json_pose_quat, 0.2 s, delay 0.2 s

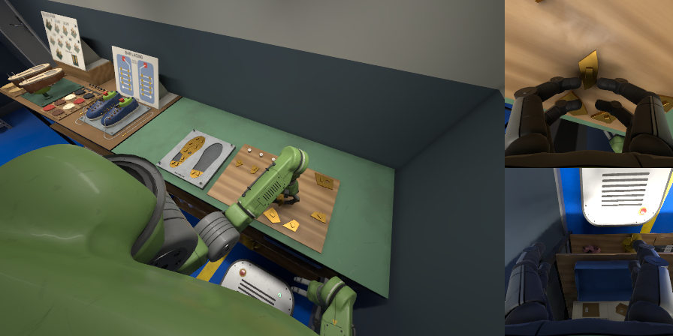R 189 -188 686, 0 0 -100, 0 100 0, 126, tips 18 -74 147, 18 74 147, -18 74 147, -18 -74 147. L 428 64 867, -4 -2 -100, 38 -93 0, 19, tips 18 17 130, 18 -18 131, -18 -18 131, -18 18 131. Base. Head 27 54. Camera 95 33 1532, 52 26 -81, 46 -89 0
{"right": {"position": [0.189, -0.188, 0.686], "rotation": [0.001, 0.000, -1.000, -0.001], "gripper": 0.126, "thumb": [0.018, -0.074, 0.147], "index": [0.018, 0.074, 0.147], "middle": [-0.018, 0.074, 0.147], "ring": [-0.018, -0.074, 0.147]}, "left": {"position": [0.428, 0.064, 0.867], "rotation": [0.004, 0.981, 0.193, -0.024], "gripper": 0.019, "thumb": [0.018, 0.017, 0.130], "index": [0.018, -0.018, 0.131], "middle": [-0.018, -0.018, 0.131], "ring": [-0.018, 0.018, 0.131]}, "base": [0.000, 0.000, 0.000], "head": [0.473, 0.951]}

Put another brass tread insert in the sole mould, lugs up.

{"right": {"rotation": [0.000, 0.000, -1.000, 0.000]}, "left": {"position": [0.428, 0.065, 0.862], "rotation": [0.004, 0.981, 0.190, -0.024], "thumb": [0.018, 0.018, 0.130], "index": [0.018, -0.018, 0.130], "middle": [-0.018, -0.017, 0.131]}}
